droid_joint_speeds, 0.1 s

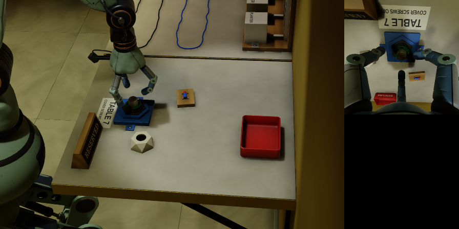R joints 6 -1 130 1 39 -48, 315 -34 76, 0 -1 -100, 75 66 -1, 63, tips 0 -48 147, 31 18 138, -30 17 137. Torso joints 164. Base. Camera 216 -1273 1037, 13 75 -65, 98 -21 -6

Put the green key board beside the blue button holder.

[0.00, 0.00, 0.00, 0.00, 0.00, 0.00, 0.67, 0.000, 0.028, -0.040, -0.021, -0.011, 0.005, -0.036, 0.021, 0.002, 0.000, 0.000, 0.000, 0.00]
